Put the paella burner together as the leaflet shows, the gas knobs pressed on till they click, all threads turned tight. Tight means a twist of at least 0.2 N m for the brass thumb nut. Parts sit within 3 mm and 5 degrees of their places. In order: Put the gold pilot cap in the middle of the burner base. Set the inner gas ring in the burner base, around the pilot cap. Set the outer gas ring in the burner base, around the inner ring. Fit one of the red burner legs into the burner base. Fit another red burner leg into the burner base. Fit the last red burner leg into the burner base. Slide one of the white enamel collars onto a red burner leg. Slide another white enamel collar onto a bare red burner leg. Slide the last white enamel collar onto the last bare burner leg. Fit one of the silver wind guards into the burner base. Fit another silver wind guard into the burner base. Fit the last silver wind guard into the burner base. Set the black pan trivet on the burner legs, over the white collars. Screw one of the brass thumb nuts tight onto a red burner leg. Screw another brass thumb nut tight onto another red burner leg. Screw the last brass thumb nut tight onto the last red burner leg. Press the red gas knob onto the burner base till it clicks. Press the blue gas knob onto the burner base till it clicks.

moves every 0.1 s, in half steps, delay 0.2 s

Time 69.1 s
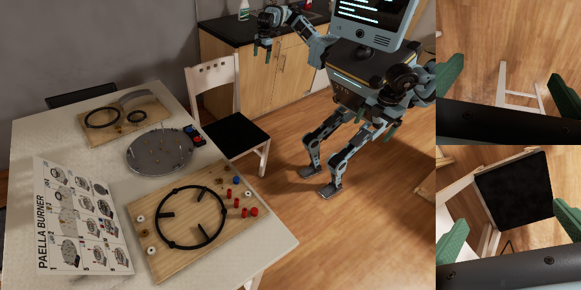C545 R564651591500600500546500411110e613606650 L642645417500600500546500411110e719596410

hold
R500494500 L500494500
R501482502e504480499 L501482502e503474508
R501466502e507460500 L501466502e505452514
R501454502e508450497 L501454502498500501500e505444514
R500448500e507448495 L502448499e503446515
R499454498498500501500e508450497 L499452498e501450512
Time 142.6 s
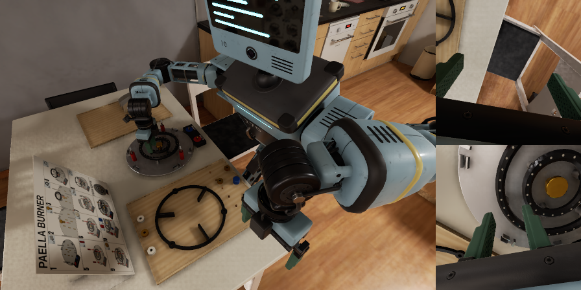C545 R427681429501600501509499600036e434626508 L525619303500600500561500421110e602566316

R501524385500482500500e489516386
R499524384498482501503e497514387
R501522385498482501500
R501522385498480501500
R499522386498480501500
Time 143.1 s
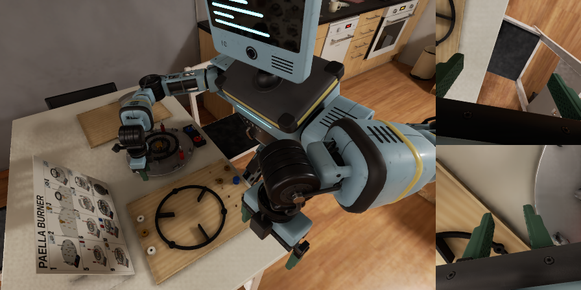C545 R426687397501600501491499600039e429631476 L525619303500600500561500421110e602566316

R500522388500482500503
R500520391498484501500
R498518409498486501500
R497512436498488501500
R497506463
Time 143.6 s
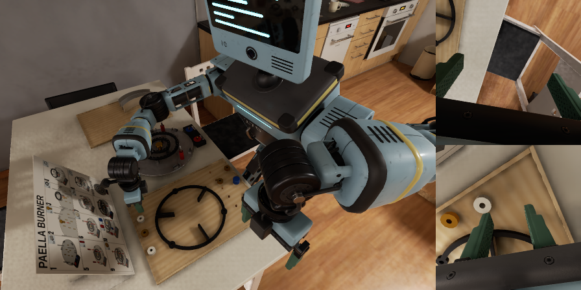C545 R427693366501600501474499597042e437634444 L525619303500600500561500421110e602566316

R498502487498498501500
hold
hold
hold
R500516500
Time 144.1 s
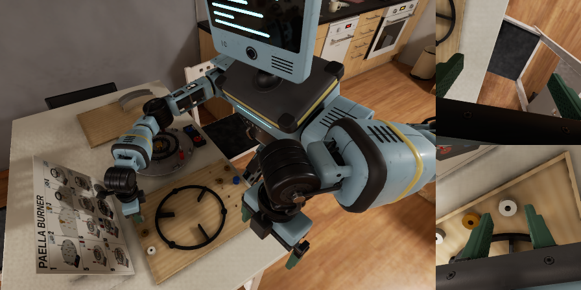C545 R426694359501600501470499595042e443634433 L525618303500600500561500421110e602566316

R500532500
R500538500
R499532498498500501500e503508501
R500518500
hold
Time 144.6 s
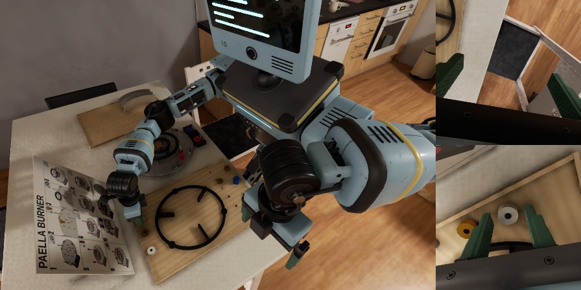C545 R426701359501600501470500595042e444637433 L525619303500600500561500421110e602566316

hold
R498500501500500500460
R500500500500500500460
R500500500500500500460
R500500500500500500472
hold
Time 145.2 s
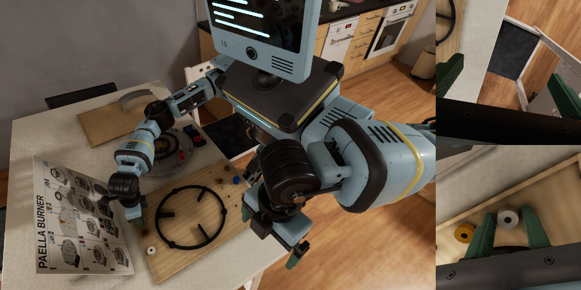C545 R426702359500600500470500595028e443637433 L525619303500600500561500421110e602566316

hold
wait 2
R498480504
R495458513
R485450542
R474452574
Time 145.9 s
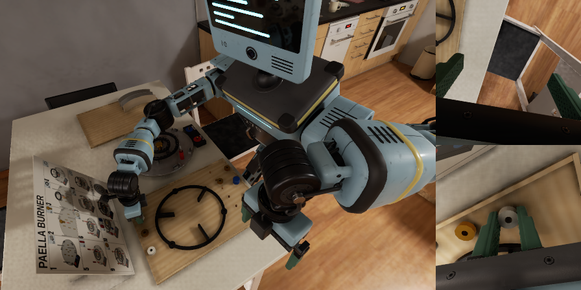C545 R426699360500600500470500595023e443636434 L525619303500600500561500421110e602566316

R465460597
R463468608e458482607
R461472612e467482610
R461472612e477482606
R461474612
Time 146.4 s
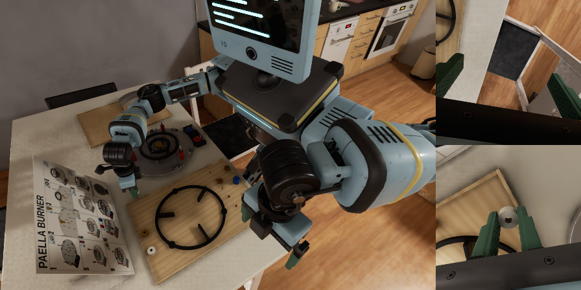C545 R418688383500600500470500595023e432631456 L525619303500600500561501421110e602566316

R462474614
R461472612
R461472612
R463474608
R466478599
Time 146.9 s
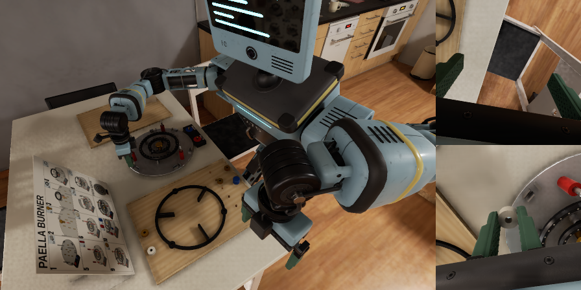C545 R408680415500600500470500595023e429627486 L525619303500600500561501421110e602566316

R474490574e514484559
R485504545e510490535
R493504517
R498502504
hold
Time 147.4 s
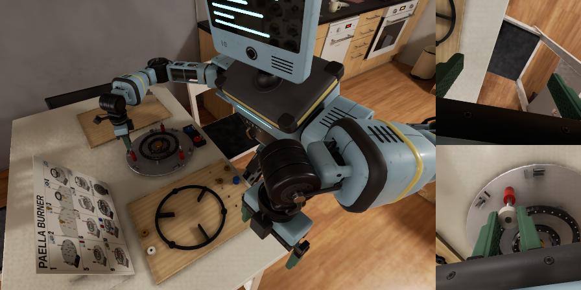C545 R401677435500600500470500595023e433624504 L526618303500600500561501421110e602566316

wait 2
R499504498
R499510498
R499512498
R499510498
R500510500
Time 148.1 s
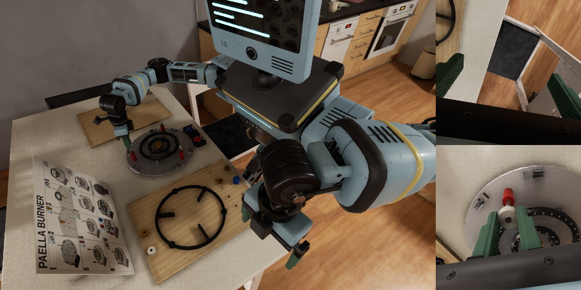C545 R401678435500600500470500595023e433625505 L525619303500600500561500421110e602566316

R500510500
R500510500
R500512500
R500512500
R500510500
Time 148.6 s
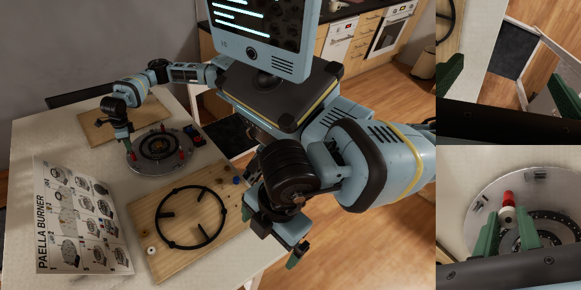C545 R401681435500600500470500595023e433626504 L525619303500600500561500421110e602566316

R500510500
R500510500
R500510500
R500510500
R500512500
